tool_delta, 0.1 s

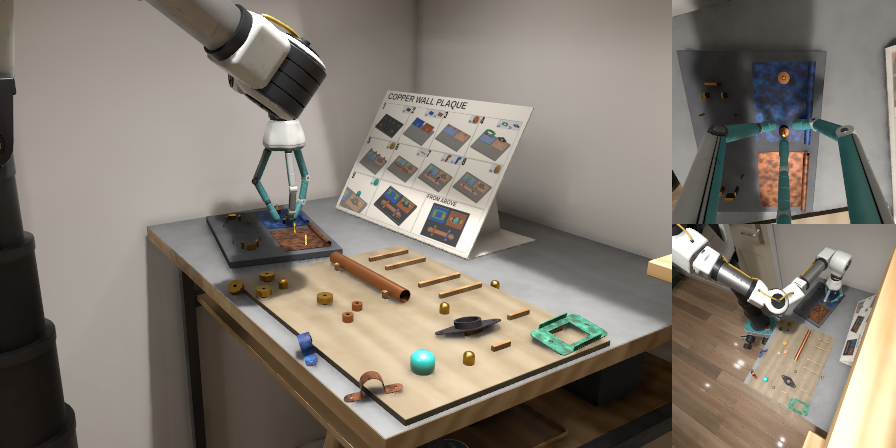R -105 375 1272, 0 100 0, 98 0 -19, 27, tips 0 -20 199, 17 10 200, -18 10 200. Base. Camera 406, 0 29 96, 100 1 0

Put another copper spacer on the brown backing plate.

R494503479500500500501t500500500i500500500m500500500 B500500500
